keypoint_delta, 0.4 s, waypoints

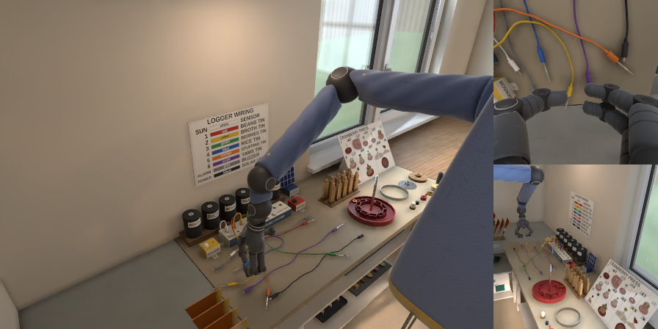R -21 840 824, -18 98 1, 41 9 -91, 22, tips 0 -23 158, 15 22 160, -15 22 160. Base. Camera 937, -1 46 89, 100 3 0

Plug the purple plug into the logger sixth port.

R472544475519508475540500489t500500500i500500500m500501500
